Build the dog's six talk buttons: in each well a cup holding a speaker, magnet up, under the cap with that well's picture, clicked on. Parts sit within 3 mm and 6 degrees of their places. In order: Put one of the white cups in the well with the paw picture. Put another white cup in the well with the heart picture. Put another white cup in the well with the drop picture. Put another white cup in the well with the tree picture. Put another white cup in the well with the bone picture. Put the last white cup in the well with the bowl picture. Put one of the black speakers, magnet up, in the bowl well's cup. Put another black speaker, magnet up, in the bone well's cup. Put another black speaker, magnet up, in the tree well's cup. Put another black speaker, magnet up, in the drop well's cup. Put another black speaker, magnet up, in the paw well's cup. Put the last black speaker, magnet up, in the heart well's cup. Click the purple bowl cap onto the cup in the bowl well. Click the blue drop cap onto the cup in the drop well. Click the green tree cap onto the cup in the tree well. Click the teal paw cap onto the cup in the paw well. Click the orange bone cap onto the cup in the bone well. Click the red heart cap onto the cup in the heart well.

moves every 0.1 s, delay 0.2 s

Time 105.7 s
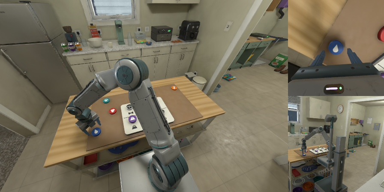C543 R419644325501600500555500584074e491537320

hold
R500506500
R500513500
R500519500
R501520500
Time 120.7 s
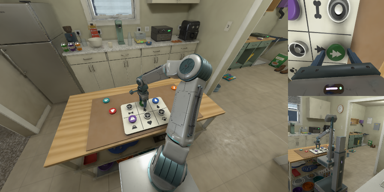C543 R498646384500600500456500590074e548539331

R500490500
R499483500500501500500
R491481501500504500500
R481485503500509500500
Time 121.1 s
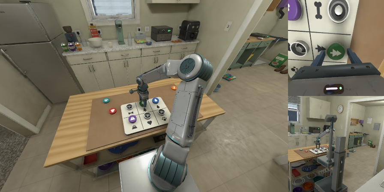C543 R498643385500600500457500590074e548538329

R463492507500518500500e478502510
R448497510500527500500e466508518
R436500512500532500500e455512522
R431501513500535499500e449514522
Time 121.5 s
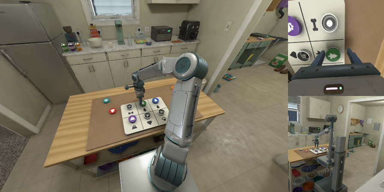C543 R488639386500600500473500596074e543537330

R429500513500536499500e447517520
R428501513500536500500e445521518
R429501513501536500500e444524514
R429500513501536500500
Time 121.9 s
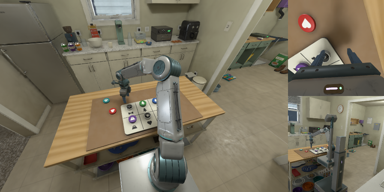C543 R457639392500600499527501596074e519545340

R429500513501536500500
R431500513501534500500
R441502511501530500500
R454503509500524500500
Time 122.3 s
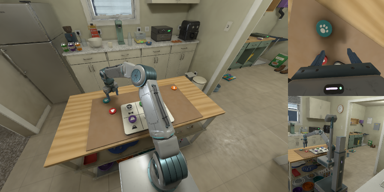C543 R428639397500600500570500572074e494558344

R472508506500515500500
R487513504501507500500
R497513501
R500509501
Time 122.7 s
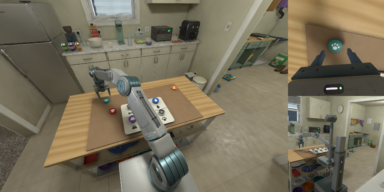C543 R415641399501600499585500553074e482568344

R500505500500500501500
hold
hold
hold
